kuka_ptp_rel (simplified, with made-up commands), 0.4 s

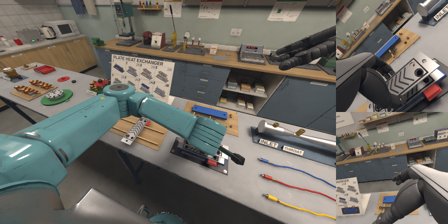R joints 96 45 -41 124 -103 87 -72, 456 -98 419, 14 78 -61, 97 -24 -9, 96, tips 15 -12 123, 21 106 124, 4 106 125. L joints 85 13 -89 119 41 -102 100, 421 -11 92, 1 -1 -100, -100 0 -1, 51, tips 15 -14 124, 21 -80 125, 4 -80 125. Torso joints 298. Base. Head 22 44. Camera 148 31 498, 67 27 -69, 38 -93 0

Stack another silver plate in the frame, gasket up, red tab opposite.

R: PTP_REL {A1 -0.34, A2 0.13, A3 -0.07, A4 0.14, A5 -0.16, A6 -0.22, A7 -0.03}
L: PTP_REL {A1 -1.21, A2 0.00, A3 -2.89, A4 -1.03, A5 -2.26, A6 2.21, A7 1.10}
L: GRIP(36.2)
SET_torso({t1 1.6})
